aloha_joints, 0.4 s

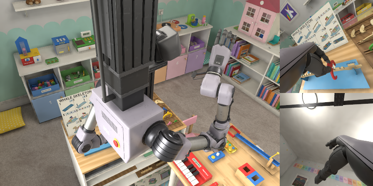R joints 57 6 132 -152 57 -170, 461 -76 909, 87 49 4, -2 -3 100, 96, tips 15 -12 123, 26 105 124, 5 106 125, -16 106 122, -40 102 103. L joints -39 -1 119 -42 -86 101, 162 386 142, 1 7 -100, 11 -99 -7, 2, tips 14 -34 124, 21 -57 126, 5 -45 63, -12 -42 56, -28 -40 50. Torso joints 633. Base. Camera -400 -594 1388, 48 60 -64, 79 -61 2
[-0.672, -0.016, 2.084, -0.726, -1.502, 1.765, 0.02, 0.014, -0.034, 0.124, 0.021, -0.057, 0.126, 0.005, -0.045, 0.063, -0.012, -0.042, 0.056, -0.028, -0.040, 0.050, 1.001, 0.101, 2.300, -2.650, 1.001, -2.965, 1.00, 0.015, -0.012, 0.123, 0.026, 0.105, 0.124, 0.005, 0.106, 0.125, -0.016, 0.106, 0.122, -0.040, 0.102, 0.103, 0.633, 0.000, 0.000, 0.000]

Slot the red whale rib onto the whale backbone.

[-0.660, -0.011, 1.996, -0.727, -1.445, 1.818, 0.00, 0.018, -0.046, 0.121, 0.020, -0.044, 0.121, 0.005, -0.044, 0.063, -0.012, -0.042, 0.056, -0.027, -0.040, 0.051, 1.001, 0.101, 2.300, -2.650, 1.000, -2.965, 1.00, 0.015, -0.012, 0.123, 0.026, 0.105, 0.124, 0.005, 0.106, 0.125, -0.016, 0.106, 0.122, -0.040, 0.102, 0.103, 0.633, 0.000, 0.000, 0.000]
